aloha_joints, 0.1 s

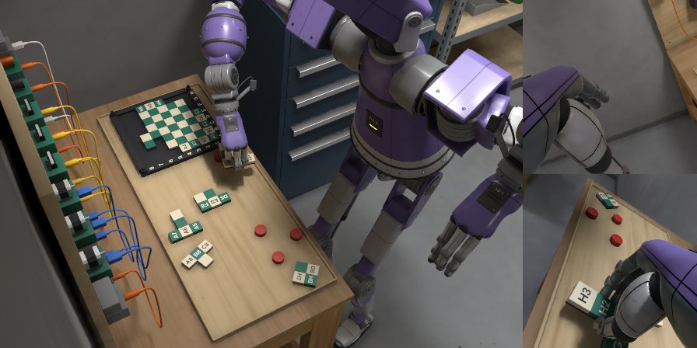R joints 45 91 -67 132 85 -27 -33, 278 -234 64, 1 2 -100, 43 90 2, 23, tips 15 28 124, 23 65 125, 6 66 125, -10 42 56. L joints 84 108 -26 124 106 -85 24, 301 384 433, 0 0 -100, -100 0 0, 96, tips 15 12 123, 21 -106 124, 4 -106 125, -13 -107 122. Torso joints 496. Base. Camera 914 570 1260, -42 -47 -77, -76 65 2
[1.460, 1.890, -0.456, 2.157, 1.850, -1.490, 0.425, 1.00, 0.015, 0.012, 0.123, 0.021, -0.106, 0.124, 0.004, -0.106, 0.125, -0.013, -0.107, 0.122, 0.793, 1.584, -1.164, 2.299, 1.488, -0.466, -0.579, 0.24, 0.015, 0.028, 0.124, 0.023, 0.065, 0.125, 0.006, 0.066, 0.125, -0.010, 0.042, 0.056, 0.496, 0.000, 0.000, 0.000]

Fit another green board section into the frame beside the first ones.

[1.460, 1.889, -0.455, 2.157, 1.850, -1.491, 0.426, 1.00, 0.015, 0.012, 0.123, 0.021, -0.106, 0.124, 0.004, -0.106, 0.125, -0.013, -0.107, 0.122, 0.771, 1.706, -1.243, 2.338, 1.117, -0.290, -0.063, 0.08, 0.016, 0.041, 0.121, 0.023, 0.059, 0.123, 0.006, 0.059, 0.123, -0.010, 0.042, 0.056, 0.496, 0.000, 0.000, 0.000]
